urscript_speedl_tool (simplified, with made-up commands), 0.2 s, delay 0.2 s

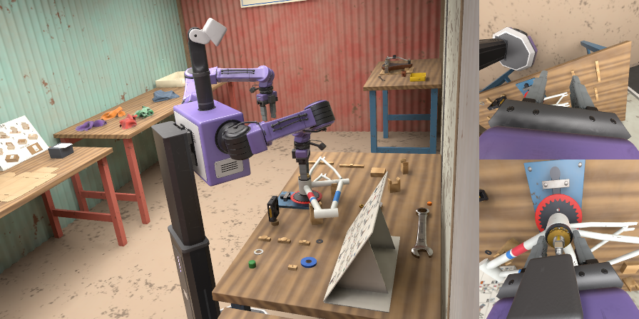R 184 796 1824, 0 100 0, 27 0 96, 53. L 67 616 2161, 0 100 0, 80 0 60, 46. Base. Camera 933, -5 35 93, 99 13 0

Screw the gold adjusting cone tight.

right: speedl(in_tool([-0.001, -0.001, 0.002, -0.01, -0.03, -2.06]), a=5)
right: rq_move(111)
left: speedl(in_tool([0.000, 0.000, 0.000, 0.00, 0.00, 0.00]), a=5)
left: rq_move(131)
set_base([0.000, 0.000, 0.00])
